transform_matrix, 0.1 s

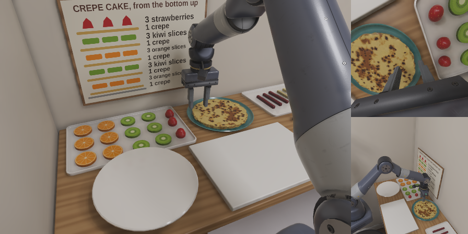R 576 -246 59, 0 1 -100, 43 90 1, 42. Base. Camera 107 256 437, 64 -55 -53, -65 -76 -1
matrix: -0.904 0.428 -0.002 0.576 0.428 0.904 0.012 -0.246 0.007 0.010 -1.000 0.059; gripper: 0.042
base: 0.000 0.000 0.000

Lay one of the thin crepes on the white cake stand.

matrix: -0.904 0.428 0.004 0.576 0.428 0.904 0.018 -0.245 0.004 0.018 -1.000 0.053; gripper: 0.030
